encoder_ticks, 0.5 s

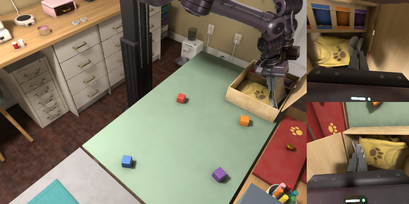R joints 83 4 -112 55 -50 -6 54, 653 -1 138, 35 11 -93, -93 4 -35, 3. L joints 83 23 -109 65 -47 -5 40, 658 120 138, 35 -13 -93, 93 -4 35, 4. Torso joints 853. Base. Camera 688 -844 759, -44 54 -72, 79 62 -1
2994,2096,778,2670,1477,1975,2664,3,2994,2312,806,2791,1512,1986,2502,4,853,0,0,2048

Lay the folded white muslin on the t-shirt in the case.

2974,2118,783,2730,1469,1946,2689,5,2972,2344,807,2853,1515,1958,2519,6,853,0,0,2048
